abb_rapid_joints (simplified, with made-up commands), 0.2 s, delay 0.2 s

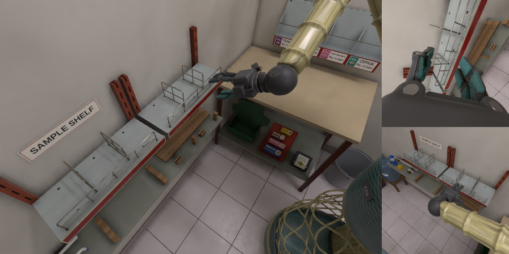R joints 147 41 42 132 56 74 22, 709 -224 454, 81 -30 -50, -47 18 -87, 60. Torso joints 627. Base. Camera 617 352 951, 22 -58 -79, -96 -29 -6
MoveAbsJ [147.1,40.8,42.5,132.0,56.3,73.9,22.4], v10, fine, tool0;
g_MoveTo 59.9;
Set_torso [627.1];
Set_base [0.0,0.0,0.0];

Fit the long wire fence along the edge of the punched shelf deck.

Stop;
